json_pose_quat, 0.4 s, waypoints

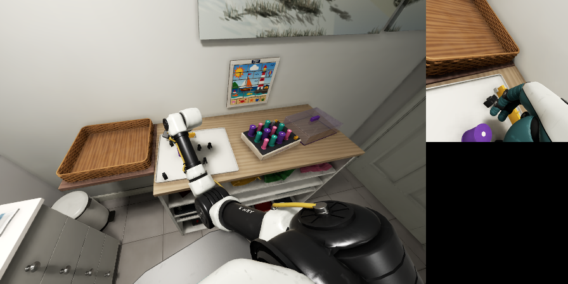R 593 -137 102, 0 0 -100, 95 30 0, 38, tips 15 20 124, 24 73 125, 6 74 125, -10 40 66, -21 39 60. Base. Head -29 46. Camera 69 -41 641, 60 -33 -73, -48 -88 1
{"arm": {"position": [0.593, -0.137, 0.102], "rotation": [0.001, -0.590, -0.807, -0.001], "gripper": 0.038, "thumb": [0.015, 0.020, 0.124], "index": [0.024, 0.073, 0.125], "middle": [0.006, 0.074, 0.125], "ring": [-0.010, 0.040, 0.066], "little": [-0.021, 0.039, 0.060]}, "base": [0.000, 0.000, 0.000], "head": [-0.499, 0.800]}

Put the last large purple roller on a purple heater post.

{"arm": {"position": [0.593, -0.138, 0.058], "rotation": [0.001, -0.590, -0.807, 0.000], "gripper": 0.047, "thumb": [0.015, 0.016, 0.124], "index": [0.024, 0.077, 0.125], "middle": [0.007, 0.078, 0.125]}}
